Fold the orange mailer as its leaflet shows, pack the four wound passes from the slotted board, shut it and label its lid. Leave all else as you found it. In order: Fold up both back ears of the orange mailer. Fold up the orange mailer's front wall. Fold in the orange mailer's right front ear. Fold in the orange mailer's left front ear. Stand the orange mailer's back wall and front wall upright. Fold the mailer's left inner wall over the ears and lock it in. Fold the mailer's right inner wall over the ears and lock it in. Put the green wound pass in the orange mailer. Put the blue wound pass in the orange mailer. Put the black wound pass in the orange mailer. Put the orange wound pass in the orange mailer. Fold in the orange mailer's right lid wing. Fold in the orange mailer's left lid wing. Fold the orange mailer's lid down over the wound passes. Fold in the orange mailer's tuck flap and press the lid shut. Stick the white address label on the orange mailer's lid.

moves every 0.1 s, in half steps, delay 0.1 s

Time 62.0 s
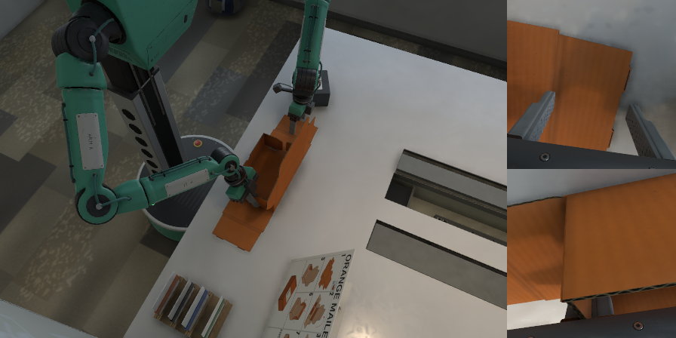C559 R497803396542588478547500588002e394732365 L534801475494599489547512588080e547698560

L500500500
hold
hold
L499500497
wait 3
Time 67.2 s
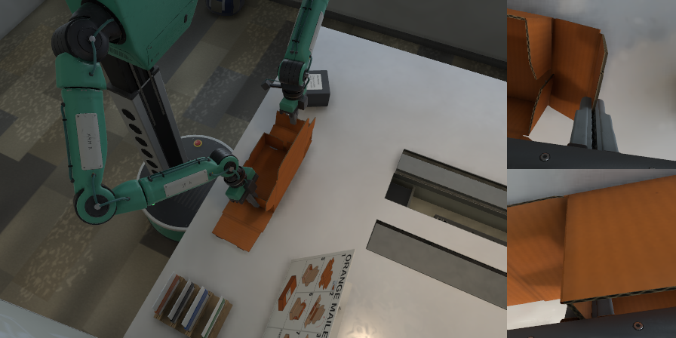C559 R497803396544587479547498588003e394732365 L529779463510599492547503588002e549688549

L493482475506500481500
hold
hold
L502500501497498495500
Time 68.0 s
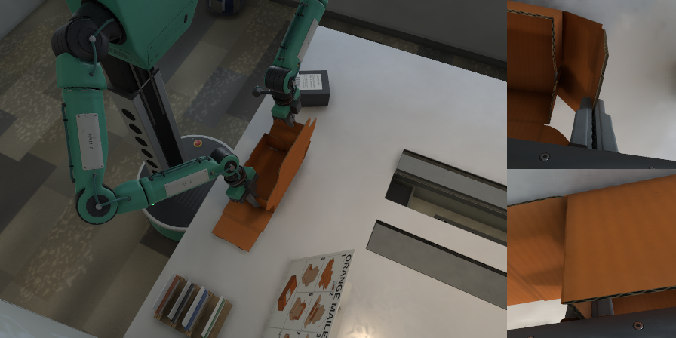C559 R497803396543587477548499588002e394732365 L527775457522598498547491588002e548685537

L491512462453498510540
L491512462453500509521
L485504460458500508500e495538542
L480498456465498506500e494532519
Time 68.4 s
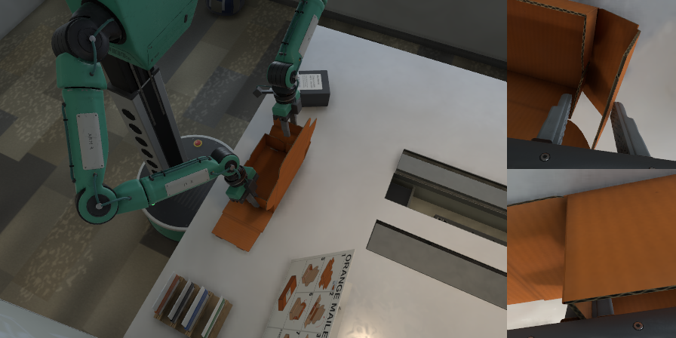C559 R497803396543587477548500588002e394732365 L526777451515594471547519586045e548692547

L475490446477498499500
L469488438487498494500
L467494437494498494500
L468504442497498495500e486518437
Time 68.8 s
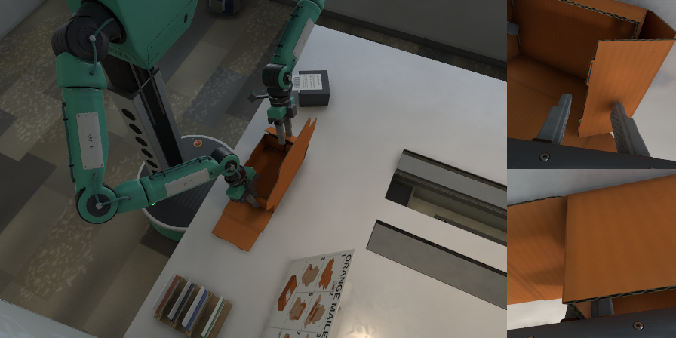C559 R497803396542587477548500588002e394732365 L521775440515588455546534582044e547697545

L476520457502498494500e485518441
L482532469504498493500e484522451
L488526484e488518471
hold
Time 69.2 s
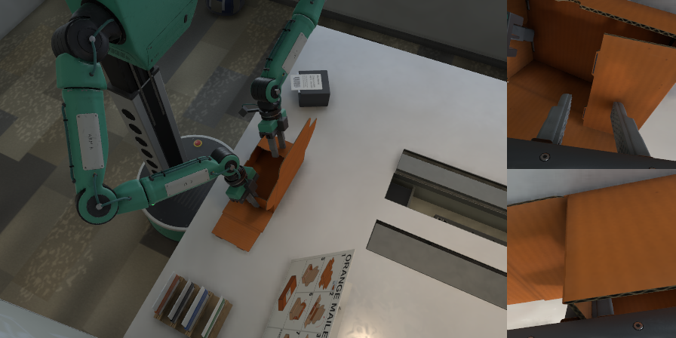C559 R497803396542588477548500588002e394732365 L516779431520588456546531583045e544702534

hold
hold
L501520504505500497460
L504538508513500493460
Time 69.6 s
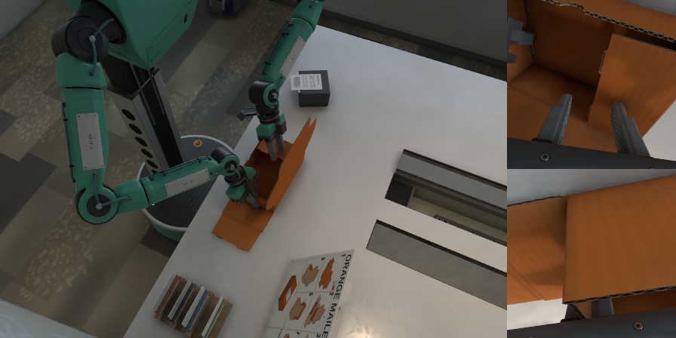C559 R497803396543588477548500588002e394732365 L515780430521587456546531583044e543702532

L505554510521500488460
L507558511525500481500e479512445
L508554513526500477500e477508440
L512546516528500477500
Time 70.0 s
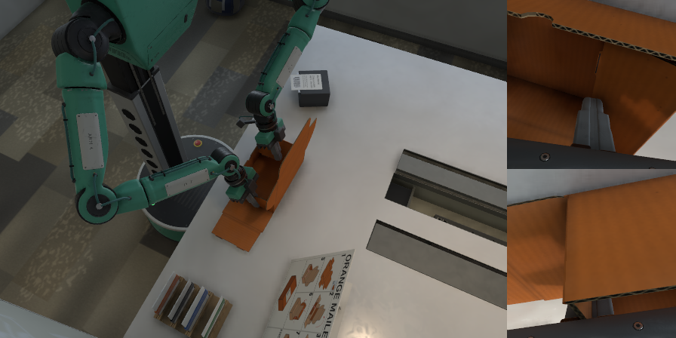C559 R497803396543588477548500588002e394732365 L516790431529590468548515586000e540705525

L514542521529498480500
L514538521531500482500
L515524526526500485500
L518510531518500489500
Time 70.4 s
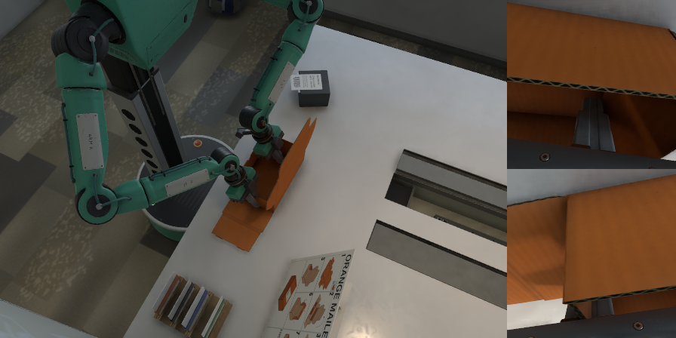C559 R497803396543588477548500588002e394732365 L519799435543590487548490587000e535707514

L517502533511500493500e506488502
R495522503497500501500 L517496533508500496500
L522496536510498495500
L526498537513498493500
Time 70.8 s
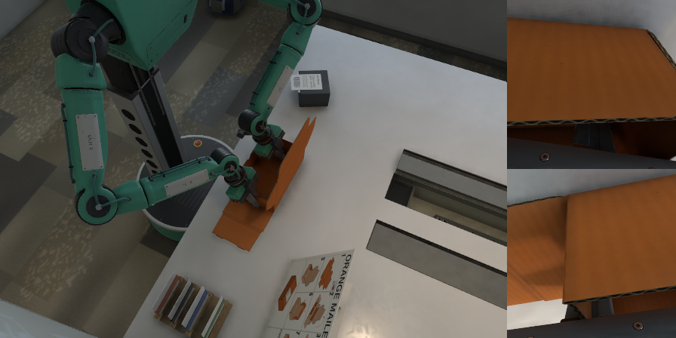C559 R497803397543587479547498588002e394732365 L521800440547588495548479585000e535706513

L522500532511498493500
L518500524
hold
hold
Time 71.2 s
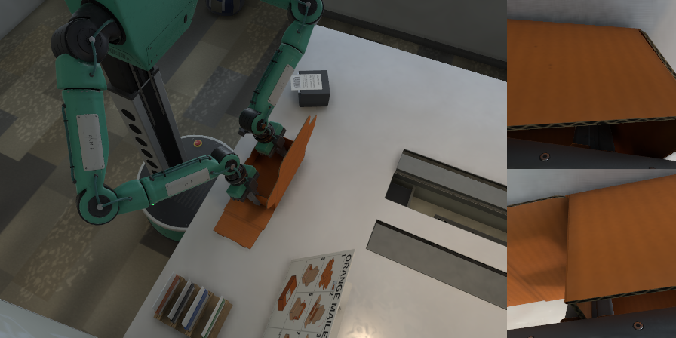C559 R498803398544587479547497588002e395733366 L522800443549587498547475584000e535705513

hold
hold
hold
R495522494 L513500506497502491500
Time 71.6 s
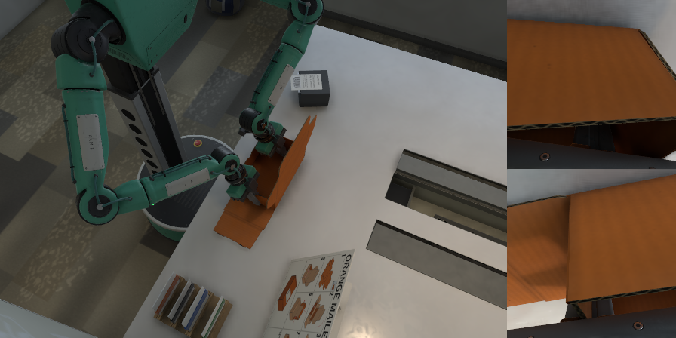C559 R498803398544587479547497588002e395733366 L522800443549587498547475584000e536705514

R500522500 L513498493490504484500
L516494488488504479500
R500522500 L519494487487506475500
L517502493489504480500
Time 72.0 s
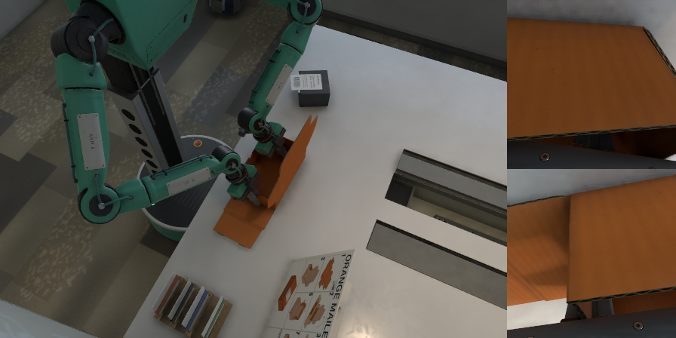C559 R498803398543587477548499588002e396733366 L524799441554584493548476585000e535706513

L509512499493502487500e494506492
L506518502496500492500
L506524502495500494500
L504524501
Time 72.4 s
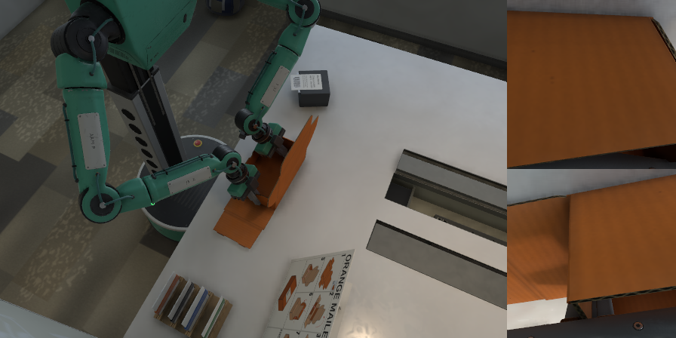C559 R498803398542587476548500588002e396734366 L525799440562578489547475585000e534706512

hold
L504518501
hold
L506516502493502496500
L508516507498502493500
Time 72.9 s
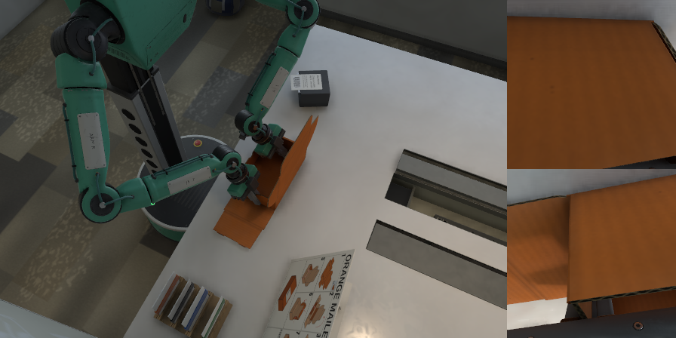C559 R498803398542588476548500588002e396734366 L525800441562578489547474584000e534707511

L512514514503500490500
R498522499 L515512519505500489500
L516510522504500489500
L514516515498500493500
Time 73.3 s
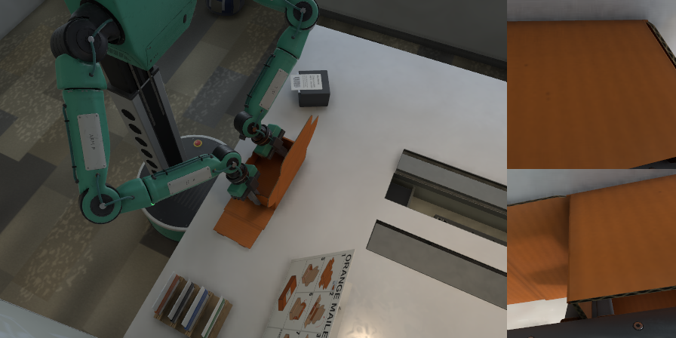C559 R498803398542588477548500588002e397734366 L526800441564576493547468582000e533707510

L508522507490500497500
L507524504490500499500
L506522506491500501500
L505510506490498512500e511496518
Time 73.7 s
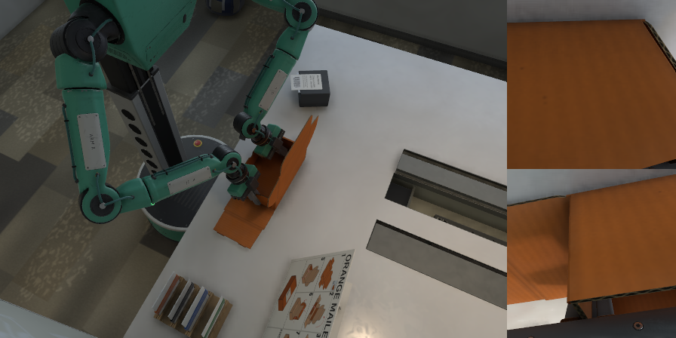C559 R498803398542588477548500588002e397734366 L526800442565576494547467582000e533707509

L502496507489494522500
L500484506489494528500
L495480503490496531500
L488488498496496532500
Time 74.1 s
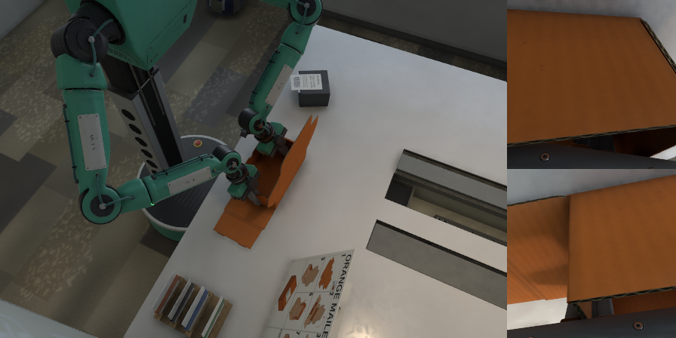C559 R498803398543588477548500588002e396734366 L526799442554584493547477585000e536705514

L487500500503496532500
L489508503504496533500e507502519
L489512503505496531500e504504514
L491518501504498522500e500510508
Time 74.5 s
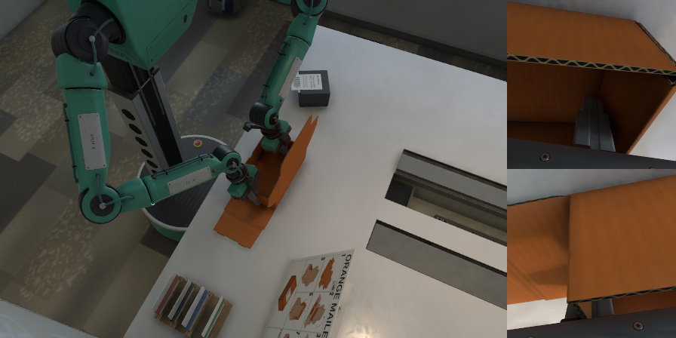C559 R498803398542588477548500588002e396733366 L523799442533594495549488587000e539704520

R498520499 L496524501502498513500e495514503
R498512499 L497528501
R498502499 L499526502
R498500499 L499524502
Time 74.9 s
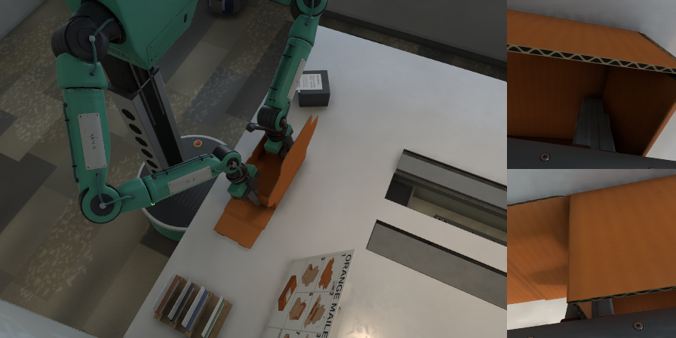C559 R498803398542588477548500588002e396733366 L522802442522597497548491587000e538706521

hold
hold
R500512500 L502514501498502487500
R501522503 L504504499498504474500
R501524503 L507494498499504470500
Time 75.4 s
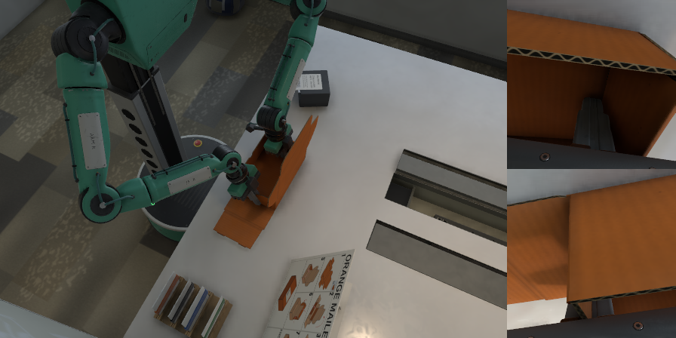C559 R498803398542588477548500588002e396733366 L522802442525597497548490587000e538706520

L509486499499504470500
L513486506500502475500
L514492517502502482500e499492489
L514498523508502488500e500490492
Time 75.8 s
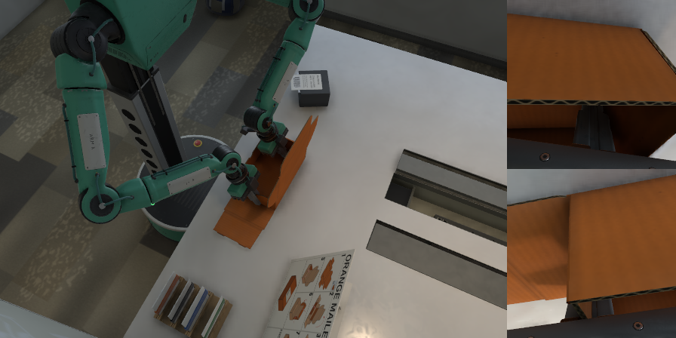C559 R498803398543588477548500588002e396734367 L523800442544590496548481586000e537705516

L514498523511502491500e500492494
R500526500 L511498518e501496498
L510500516e502498501
hold
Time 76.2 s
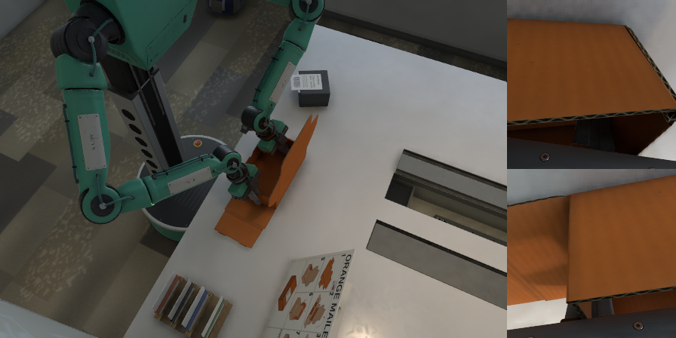C559 R499803399543588478547499588002e396734367 L524800445550587499548474584000e537704515

hold
R499526497 L510500501496500492500
R501526498 L511498493488500486500
R500526500 L514496490485504481500
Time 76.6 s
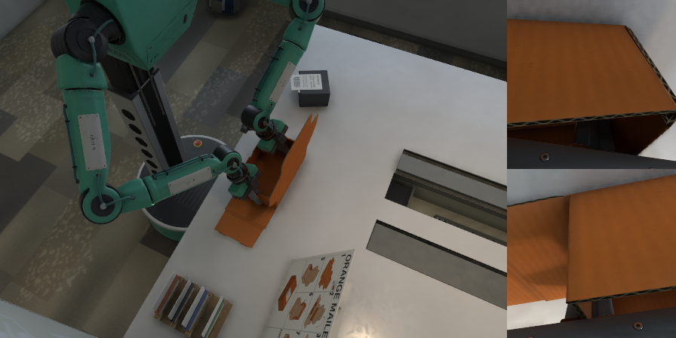C559 R499803399543588478547499588002e397734367 L525800445551586497547474584000e537704515

L518496491488506479500
L514504496492504485500
L506514500497502491500
L504522501497502495500
